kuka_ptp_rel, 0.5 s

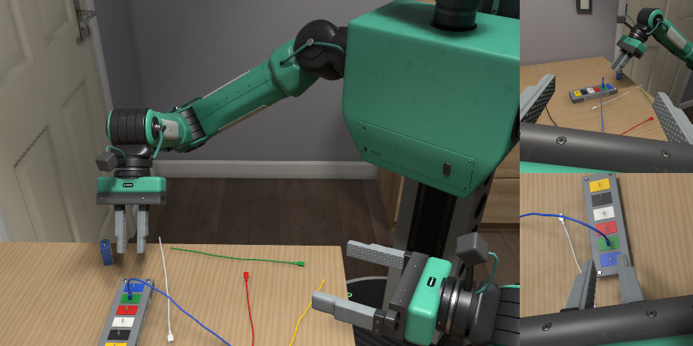R joints 31 48 -18 116 -115 84 -1, 597 -290 99, 46 37 -81, 62 -79 -1, 24. L joints 28 21 -7 116 94 -71 138, 554 99 243, 21 -97 -7, -97 -20 -13, 110. Torso joints 553. Camera 969 323 699, -64 -54 -55, -64 77 -1

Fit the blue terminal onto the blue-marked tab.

R: PTP_REL {A1 0.27, A2 -1.84, A3 -2.35, A4 -2.00, A5 -2.39, A6 -1.11, A7 -0.54}
L: PTP_REL {A1 -0.09, A2 0.01, A3 0.02, A4 0.03, A5 0.03, A6 0.00, A7 -0.05}
